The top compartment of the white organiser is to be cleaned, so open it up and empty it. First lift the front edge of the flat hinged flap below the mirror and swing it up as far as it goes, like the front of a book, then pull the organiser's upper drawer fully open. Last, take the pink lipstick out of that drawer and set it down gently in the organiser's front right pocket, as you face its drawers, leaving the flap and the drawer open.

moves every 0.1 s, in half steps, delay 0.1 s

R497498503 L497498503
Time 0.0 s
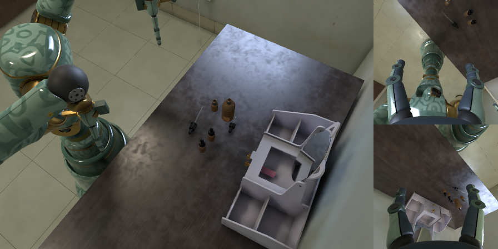C561 R441637324500600500482500598083t500451596i500549597e390609290 L471630395500600500518500402083t500550596i500451597e425601436

R499502501e507508496 L497502503
R499512501e517528489 L499514501e515526508
R499524501e523546487 L499526501e522546512
R499534501e523558487 L500536503e522556512
R497544503e523564487 L499544501e522560512
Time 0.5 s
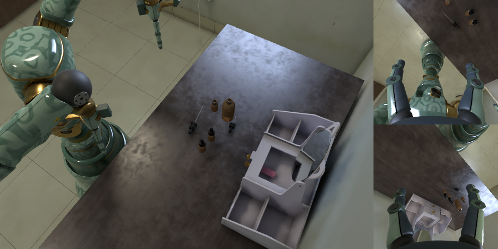C561 R442643324499600500482500598083t500450596i500549597e394619287 L472636395500600500518500402083t500550596i500451597e428609438

R497550503e522564488 L496550501e521560513
R499548501e519560491 L497548503e518558510
R499540501e516554493 L497542503e517554506
R496538501e513550496 L497538503e515552505
R496538501e513550496 L496538501499500501500e515550505
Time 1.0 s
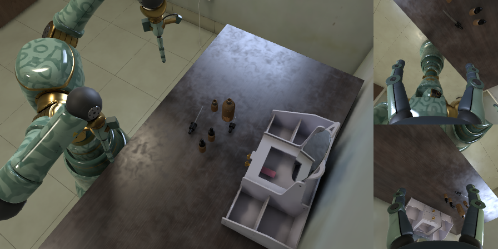C561 R442656324500600500482500598083t500450596i500549597e398635285 L472649395500600500518500402083t500550596i500451597e433624441

R499536501499500501500e514546498 L497536503e514548503
R499536501e513546499 L499536501e514548503
R496538501e511550498 L497538500e516550502
R496540501e513554496 L496540501e515552505
R497540503e513554496 L497540503e515552505
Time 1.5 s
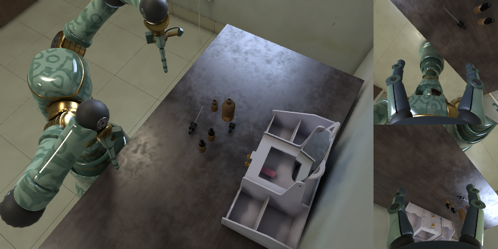C561 R442667324499600500482500598083t500450596i500549597e401650284 L472660395499600500518500402083t500550596i500451597e437638443

R497540503e513552496 L497540503e517554503
R496538501e511552498 L496538501e517552503
R496536501e511550498 L496536501e517552501
R496530501501500499500e508546500 L496528501501500499500e516550499
R496518501e507534502 L496518501e514540498
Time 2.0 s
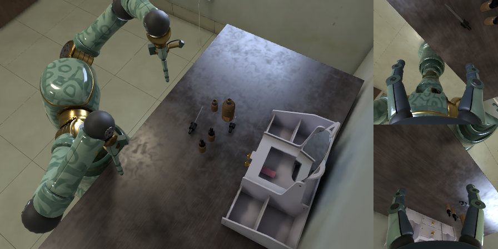C561 R442678324499600500482500598083t500450596i500549597e404664283 L472671395499600500518500402083t500550596i500451597e441652444

R494506500 L494506500e510524496
Le507510496
hold
hold
hold
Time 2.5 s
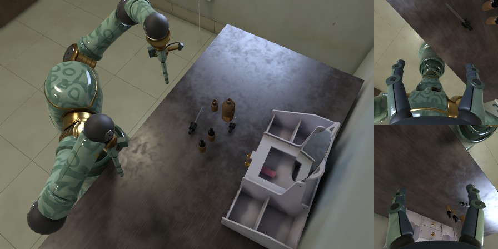C561 R441679324500600500482500598083t500450596i500549597e404666283 L471671395500600500518500402083t500550596i500451597e442655444

L497500503
hold
hold
hold
hold
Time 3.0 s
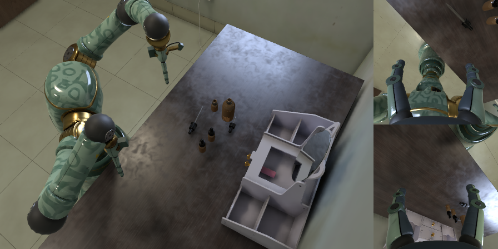C561 R441679324500600500482500598083t500450596i500549597e404666283 L471672395499600500518500402083t500550596i500451597e442655444

hold
R518498502496502487500t500503500i500496500e496486507 L513500488495508486500t500497500i500505500e494490497
R541498503491504476500t500505500i500495500e490470512 L529502475492516474500t500488500i500512500e487480493
R557500502491506473500t500505500e488458519 L538502470491520470500t500488500i500512500e492484488
R568500502491506473500t500504500i500496500e498458521 L542504469491520470500t500490500i500511500
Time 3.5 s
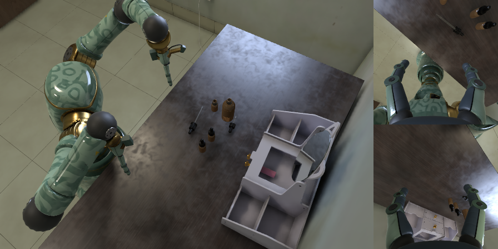C561 R450679324514599495485507599078t500455597i500544597e402661285 L477672390515599495507494400068t500540597i500461597e440652443

R574502502490506471500t500503501i500494501 L541506467491520470500t500493500i500511500
R574502502490506471500t500518502i500471501 L542506466491518470500t500495500i500511500
R572502504491506473500t500505501i500491501 L542508466491518470500t500495500i500504500
R572504504491506473500t500519499i500472496e535484514 L541510467491520470500t500495500i500504500
R572506504491506473500t500491498i500515498 L539510469490520471500t500495500i500501500
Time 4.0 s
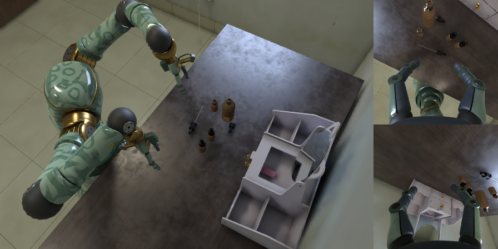C561 R471680324538591485495519598045t500469598i500524599e408654290 L490674380540590482486486402048t500530597i500472597e443655440

R572506504491506473500i500517498 L541512467490518471500t500494499i500518496
R572506504491506473500 L541514467491518470500t500499500i500502500
R572508504492506471500 L539514469491520470500t500495499i500506499
R572510504491506470500 L539514469491520470500t500499500i500493501
R571510505490506471500 L539516469491518470500
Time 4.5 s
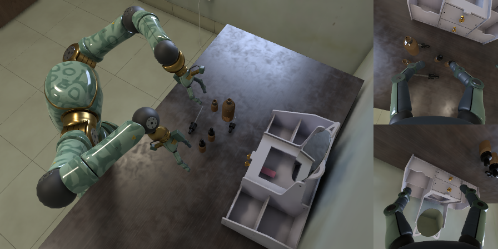C561 R495682324561574473508528596072t500458597i500541597e418649296 L503679369559572463461485409035t500524596i500478597e447661439

R569512504491506473500 L539518469491518470500
R571514502491506473500 L539518469491520470500t500501500
R571518502491504473500 L541520470490520471500
R571520502491504473500e563518520 L541522470490518471500
R568522499491506473500e565528519 L539522469491518470500
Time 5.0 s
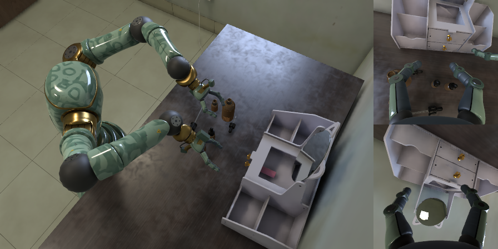C561 R514687325575556465519533593072t500458597i500541597e431648303 L514684360568552447444490418040t500526596i500475597e451671436

R564526495491506473500e560530520 L539522471491520470500
R550524494490506471500e550530516 L533518477491520470500
R533520494491506473500e541530508 L527514482492516471500
R513512496493504484500e525520504 L513508490495510483500
R501502499 L501502499
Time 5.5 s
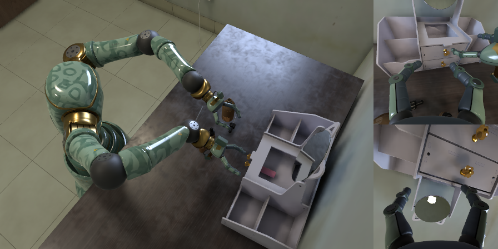C561 R526693323583535457532534588072t500458597i500541597e442655305 L523688354568531434430500428040t500526596i500475597e454680432

hold
hold
hold
hold
R496496501 L494496503
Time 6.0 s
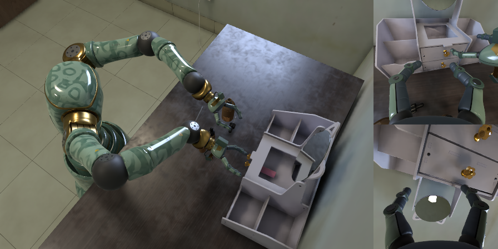C561 R526693323583535457532534588072t500458597i500541597e443655305 L523688354568531434430500428040t500526596i500475597e454680432

R494496503 L491496503
hold
hold
R508500500
R517506498499498501500
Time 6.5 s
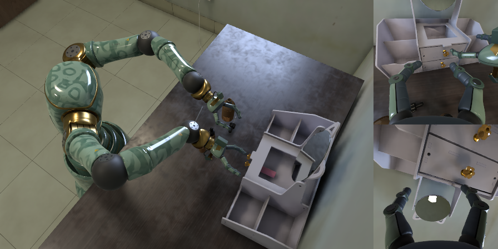C561 R527693323583535457532534588072t500458597i500541597e443655306 L523688354568531434430500428040t500526596i500475597e454680433

R519508496
R513506493
R509504495501502499500
R506502497506502497500
R501498501516502493500
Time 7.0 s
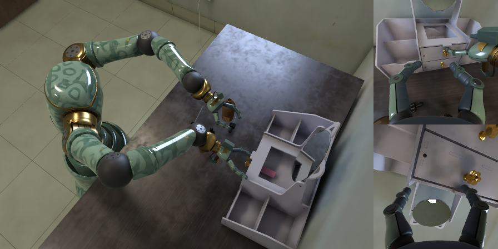C561 R531695321583535457532533589072t500458597i500541597e445657307 L523688354568531434430500428040t500526596i500475597e454680433

R499494501526502492500
R497490503526500492500
R497488503523500492500t500501500
R497492503519502493500
R499490501
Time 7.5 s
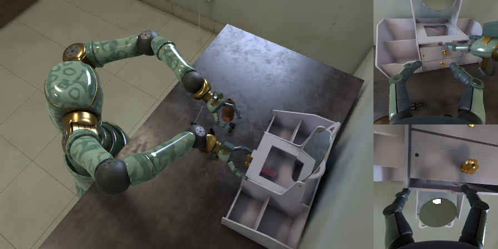C561 R531693322585538464534511593073t500457596i500541597e443659303 L523688354568531434430500428040t500526596i500475597e454680433

R499472501498508507500t500502500
R500452503491514517500
R500440503492518518500e514480536
R501438501495520515500e520496527
R506440497497520514500e526504528
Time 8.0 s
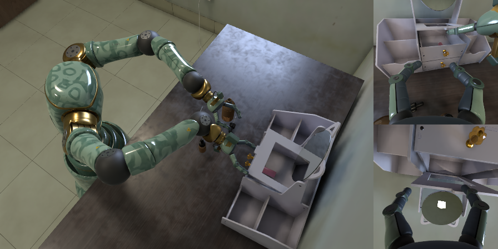C561 R532682321574546452544520587072t500459596i500541596e445655309 L523688354568531434430500428040t500526596i500475597e454680433

R510442496498518513500t500499500e529504533
R510452496501516510500i500500501e529506533
R510460496501514507500e527508532
R507470496501510507500e525508529
R506478497501508504500i500499500e519510523
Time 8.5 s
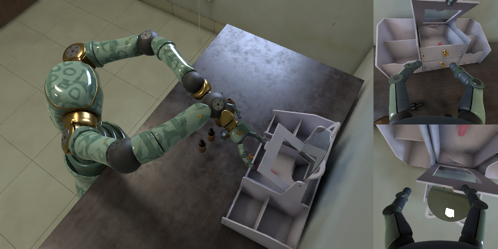C561 R535670320562553442554525581073t500458596i500542597e451656317 L523688354568531434430500428040t500526596i500475597e454680433

R503486497501504501500
R500490500
R499494501500500500500
hold
R496498501
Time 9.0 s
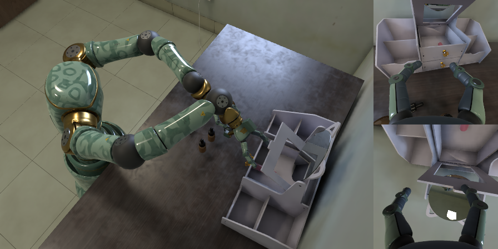C561 R536668319560555442555525580072t500458596i500541597e453656318 L523688354568531434430500428040t500526596i500475597e454680433

hold
R496500501t500506500i500495500
R487506504503500500500t500512500i500489500
R477514505506500500500t500511500i500489500
R472524499508498500500t500508500i500489500
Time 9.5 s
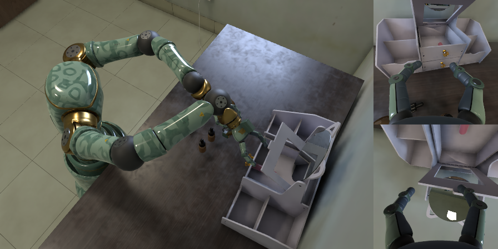C561 R533670320560556443555523580054t500468596i500532597e451656316 L523688354568531434430500428040t500526596i500475597e454680433

R471532492513496499500t500504500i500489500
R475536485514496498500t500504500i500493500
R482538481514496498500t500505500i500495500
R491538478514496500500t500506500i500496500
R498538477514496500500t500502500i500490498e497532473
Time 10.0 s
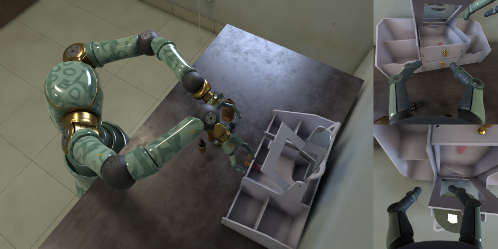C561 R529680315563562453552512585036t500476596i500522597e446661305 L523688354568531434430500428040t500526596i500475597e454680433

R506538478514496498500t500515496i500473490
R512536478514496498500t500507499i500491498
R516534479513496499500t500500501i500508502
R518534481508498500500t500494502
R513526488
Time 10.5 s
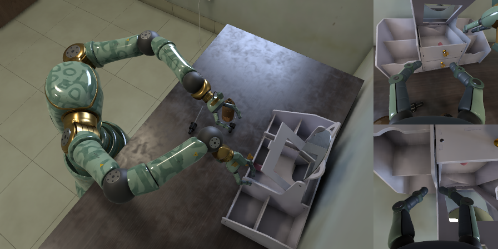C561 R533692309565567463549501587026t500480596i500517596e446668300 L523688354568531434430500428040t500526596i500475597e454680433

R509518495501498499500t500501500i500502501
R504510499i500499500
R500504500500500500500
Rt500501500
hold
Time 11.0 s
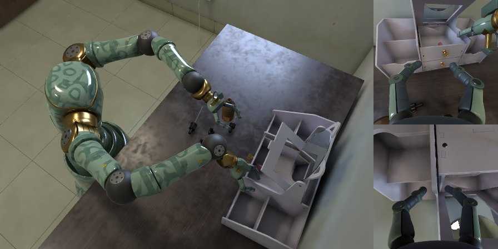C561 R534695308565567464549500587025t500482596i500517597e447669300 L523688354568531434430500428040t500526596i500475597e454680433

Rt500505500i500495500
hold
Rt500505500i500495500
Rt500505500i500495500
Rt500505500i500495500
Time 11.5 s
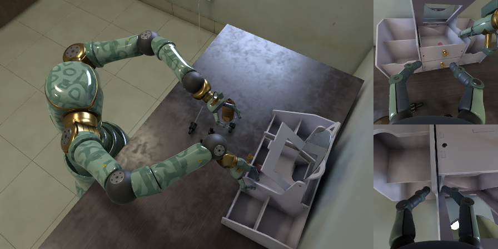C561 R534695308565567464549500587013t500488596i500512597e447669300 L523688354568531434430500428040t500526596i500475597e454680433

Rt500505500i500495500
Rt500505500i500495500
Rt500505500i500495500
Ri500495500
Rt500502499i500497499
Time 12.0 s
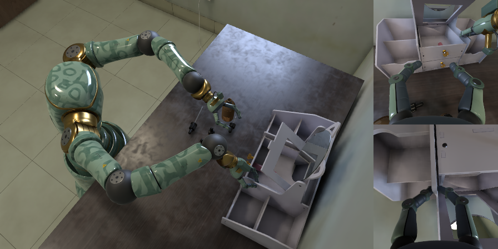C561 R534694308565567464549500587002t500494597i500506598e447669300 L523688354568531434430500428040t500526596i500475597e454680433

Rt500516490i500478485
Rt500527478i500466465
Rt500531468i500464450
Rt500530469i500464452
hold
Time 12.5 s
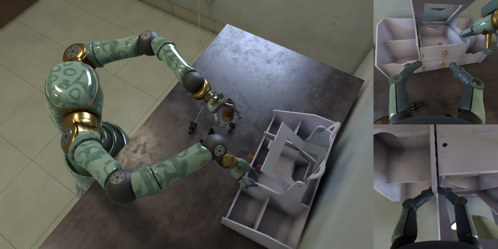C561 R534695308565567464549500587000t500496595i500505596e447669300 L523688354568531434430500428040t500526596i500475597e454680433

Rt500529471
hold
hold
hold
hold
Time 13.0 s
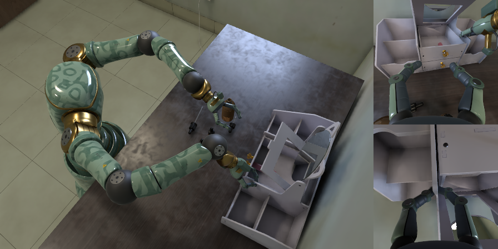C561 R534695308565567464549500587000t500496595i500505596e447669300 L523688354568531434430500428040t500526596i500475597e454680433

hold
hold
R487496507500504500500 L493508487t500496499i500506499
R478496512500506500500 L490518471t500482496i500525492
R476496512500506500500 L490520466t500493499i500510498
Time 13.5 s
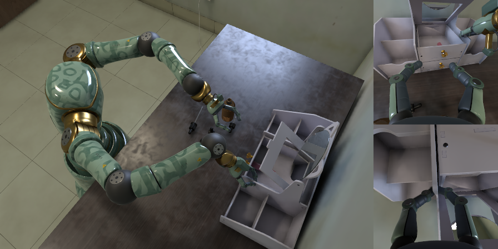C561 R532695310564567462551500586000t500496595i500505596e447669300 L522691350568531434430500428017t500515594i500488594e455682430

R476496512500508500500 L490520466t500502501i500496501
R477496513499508499500 L491522467
R477496513499506499500 L495524472
R477498513500506500500 L499524476
R478498512500506500500 L502520482
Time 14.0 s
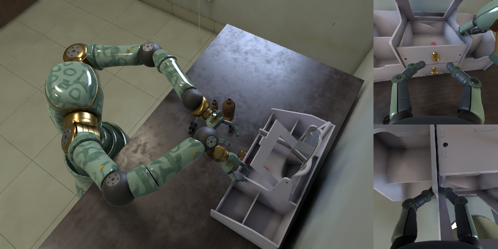C561 R527695312562566458556500583000t500496595i500505596e445668299 L522697342568531434430500428031t500521596i500479596e455686422

R486496508 L499510490
R493496504500502500500
hold
hold
hold
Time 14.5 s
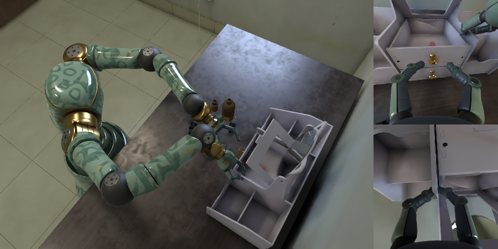C561 R526695313561566457558500582000t500496595i500505596e445668299 L522698340568531434430500428032t500521596i500479596e455687420

L503506497t500499500i500501500
L512512492t500494499i500508499
L513512490t500499500i500501500
L513508490
L513506490t500503501i500497501
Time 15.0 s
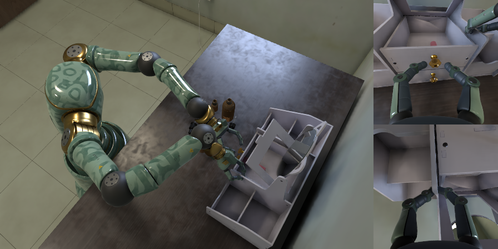C561 R526695313561567457558500582000t500496595i500505596e445668299 L526701338568531434430500428027t500519596i500482596e454688414

L510506490t500500501i500500501
L503502494t500491498i500512497
L499500499t500497500i500502500
Lt500489496i500515495
Rt500529472i500464451 Lt500503501i500495502
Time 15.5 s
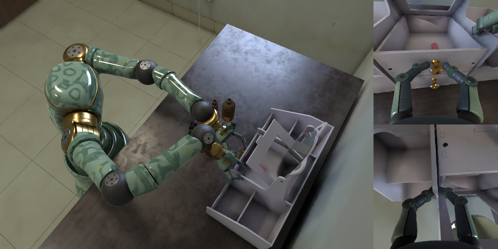C561 R526695313561566457558500582000t500496595i500505596e445668299 L529702336568531434430500428015t500514595i500488595e452690408

hold
Lt500497500i500503500
Lt500483493i500520490
Lt500473484i500532476
Lt500474482i500532472
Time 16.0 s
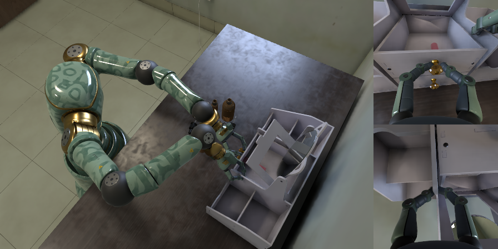C561 R526695313561567457558500582000t500496595i500505596e445668299 L529702336568531434430500428005t500509595i500493594e452690407

Lt500475481i500532470
Lt500473478i500533465
Lt500473476i500534462
hold
Lt500473477
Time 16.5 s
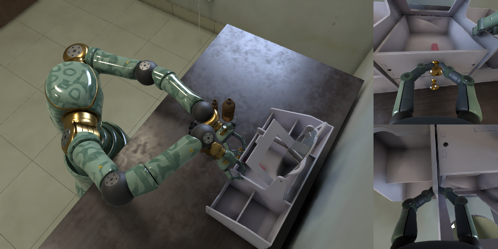C561 R526695313561567457558500582000t500496595i500505596e445668299 L529702336569531434431500428004t500509594i500494594e452690407

L490498504
R503498497500498500500 L481496507501500501500
R510498493500496500500 L473498512503500503500
R516498491500496500500 L461500517504498504500e511476544
R520498489500496500500 L456500520504498504500
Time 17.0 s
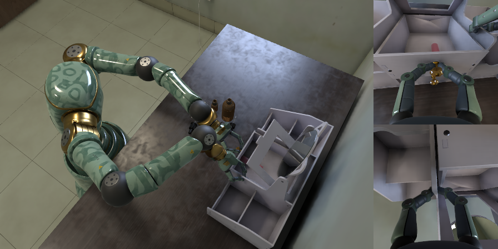C561 R527695312562567459556500583000t500496595i500504595e445668299 L525702338569533436432500426003t500508594i500494594e453686413

R520498489500496500500i500465453 L453500523503498506500
R520498489499494499500 L451500521503498506500
R520498489499494499500 L453500520504498504500
R522498488500496500500 L454500521504498504500
R522498488500496500500 L454500521503498506500
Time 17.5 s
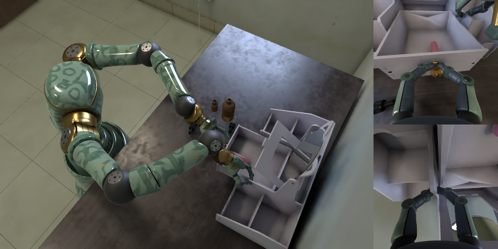C561 R533695309563567461552500585000t500495595i500504595e447668301 L515702343570539440435500424003t500508594i500495593e455683425

R519498488499496499500 L455500523503498506500
R516498488499496499500 L463500519504498504500
R514498489500496500500 L470500515504498504500i500532464
L477500511
Rt500529472i500464455 L483500505
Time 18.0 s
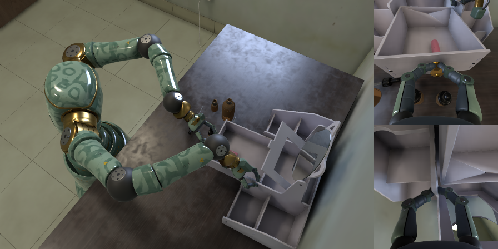C561 R536695308565567464549500587000t500496594i500505595e448669302 L507702347571543444438500421002t500508594i500495593e454681430

hold
hold
L492500500
hold
hold
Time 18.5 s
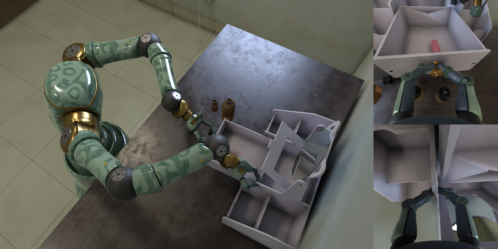C561 R536695308565567464549500587000t500497594i500505595e448669302 L507702347571543444438500421002t500508594i500495593e454681431

L489500502
L486500502
L484500504
L483500505i500533462
hold
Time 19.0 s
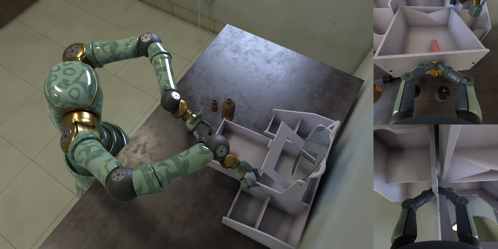C561 R536695308565567464549500587000t500497594i500505595e448669301 L506702348571543444438500421002t500508594i500495594e455681431

R506498492
hold
hold
R503498494t500523481i500466468 L490500504t500478484i500529473
R502498496t500509495i500485492 L493500501t500491496i500512493
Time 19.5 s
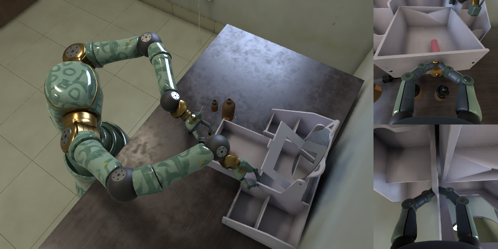C561 R536695308565567464549500587000t500497594i500506595e448669301 L506702348571543444438500421003t500508594i500495594e454681431

R502498496t500499500i500501500 Lt500501500i500499500
R502496496t500497500i500502500 Lt500503500i500497501
R499492499t500495500i500504500 L491498505t500504500i500495501
R491488503t500484501i500513500 L487494510500500500500t500502500
R484480509504498507500t500486502i500515500 L483486514t500508500i500489501
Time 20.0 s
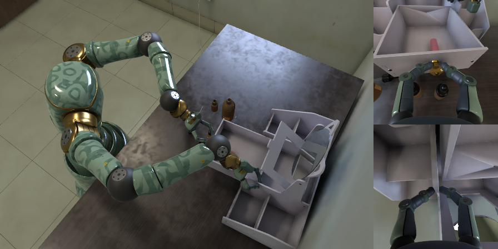C561 R536694307565567464549500587012t500489594i500512596e448668301 L504701348571543444438500422013t500514595i500490595e454681433

R477474516508498517500t500490502i500510501 L481476521t500523501i500474501
R470474526509500519500t500496501i500504501 L486462538t500532501i500466501e492472535
R462476536509500519500e501492507 L493450554t500528500i500470500e484464548
R461482540511500520500t500499500 L500446561t500515499i500482499
R463488543511500520500 L508450564
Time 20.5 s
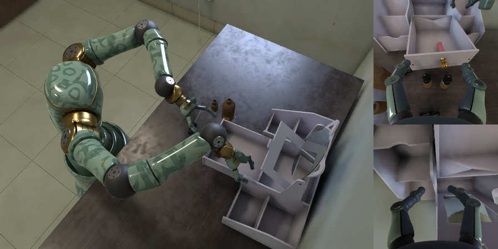C561 R528688315552580471548500588032t500479596i500522597e447665303 L502691359571543444438500422083t500548596i500453597e451674443

R466492548509498519500 L514452564
R467496550509498519500 L515454566
R470500550512500519500 L518456566
R472502551512500519500 L519458567
R476504553509500519500 L521462569
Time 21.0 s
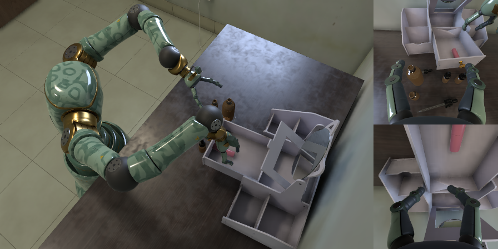C561 R519688329537591480547500588032t500479596i500522597e449662307 L508679377571543444438500422083t500549596i500451596e445669455

R477506552509500519500 L522462567
R480508546511498520500 L519468559
R486506538509498519500 L514474547
R492502521507500510500 L508486529
R496500507
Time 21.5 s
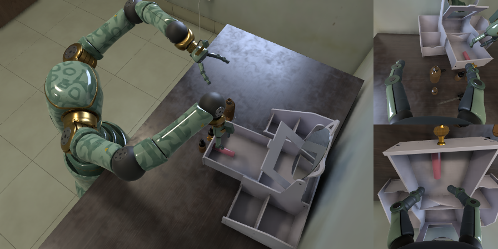C561 R515690340522597488547500588032t500479596i500522597e452661312 L513671391571543444438500422083t500549596i500451596e442669461

R497498500500500500500 L497498500
R497498500
hold
hold
R497500500
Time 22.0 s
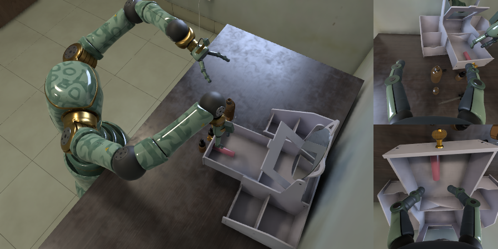C561 R515690340521597488547500588032t500479596i500522597e452661312 L513671391571543444438500422083t500549596i500451596e442669461

R499500499
L499498499
hold
hold
hold
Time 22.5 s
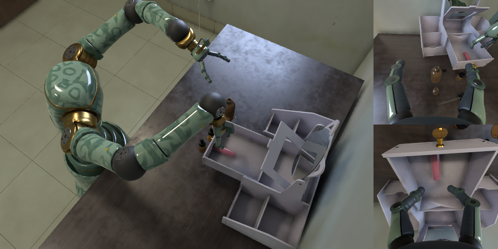C561 R515690339522597488547500588032t500479596i500522597e452661312 L513671391571543444438500422083t500549596i500451596e442669461

R496518504
R496538504500502500500
R496546501500504500500
R496546501
R496544501500502500500
